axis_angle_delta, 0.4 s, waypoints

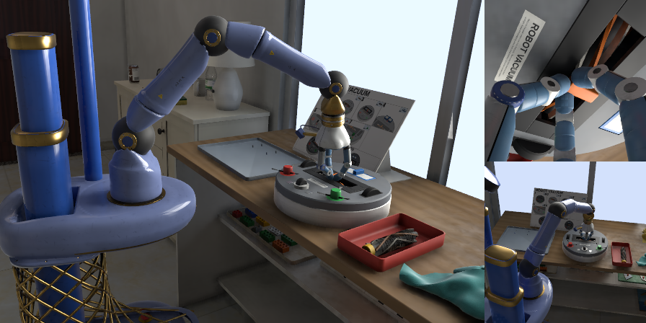R 581 -139 847, 11 4 -99, 94 33 11, 4, tips 0 -4 144, 13 8 146, -10 5 146. Base. Camera 30 -1174 1271, 26 91 -32, 96 -26 3

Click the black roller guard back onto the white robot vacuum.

position: 0.1 0.1 -0.8; rotation: -0.28 0.96 0.03 3.9; gripper: 0.1; thumb: 0.0 1.1 -0.7; index: -2.0 -1.1 -1.2; middle: 1.9 -1.1 -1.3
base: 0.0 0.0 0.0
